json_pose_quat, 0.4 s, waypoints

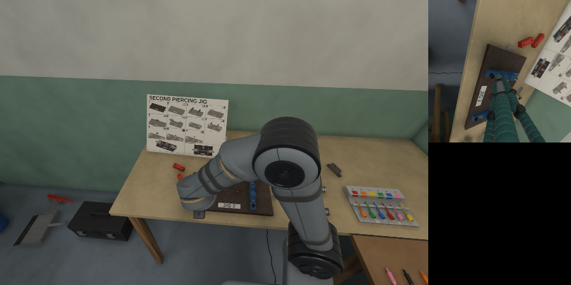R 428 249 82, 52 2 -86, 39 89 26, 17. Base. Camera 24 176 710, 75 7 -66, 9 -100 0
{"arm": {"position": [0.428, 0.249, 0.082], "rotation": [0.257, 0.228, 0.936, 0.074], "gripper": 0.017}, "base": [0.000, 0.000, 0.000]}

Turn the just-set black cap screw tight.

{"arm": {"position": [0.429, 0.251, 0.085], "rotation": [0.033, 0.144, 0.989, 0.018]}}
